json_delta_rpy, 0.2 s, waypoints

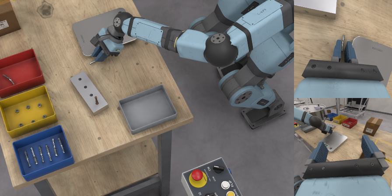R 554 -266 220, 79 61 -7, 61 -77 19, 94. L 772 65 26, 65 4 -75, 15 -99 8, 13. Camera 965 1099 1516, -17 -47 -87, -92 38 -3

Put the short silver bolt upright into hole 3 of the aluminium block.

{"right": {"position": {"x": 0.0, "y": -0.2, "z": 0.1}}, "left": {"position": {"x": 0.0, "y": 0.0, "z": -3.0}}}
